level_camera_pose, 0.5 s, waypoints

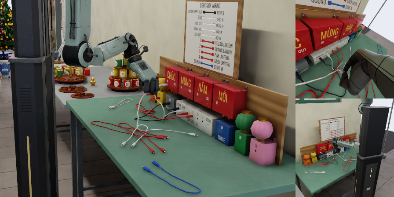R 18 418 1834, 8 97 24, 62 14 -77, 0, tips 23 44 129, 25 67 132, 8 52 82, -13 49 73. Base. Camera 546, 0 23 97, 100 -2 0
R505605708508597524562514423000t500500500i500500500m500500500r500500500 B500500500

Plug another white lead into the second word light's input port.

R524604712515596524538517409000t501513493i503486491m500500498r500501499
